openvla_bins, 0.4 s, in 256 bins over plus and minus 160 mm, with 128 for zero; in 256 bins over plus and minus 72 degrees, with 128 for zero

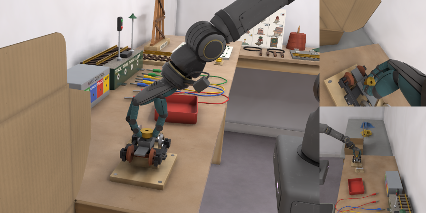R -25 52 788, -4 94 34, -100 -4 0, 19, tips 15 25 104, 18 56 105, 3 56 105. Base. Camera 404, 5 -94 -34

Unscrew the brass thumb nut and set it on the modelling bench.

128 127 128 130 87 114 10 129 135 125 128 123 125 128 125 127 128 128 128
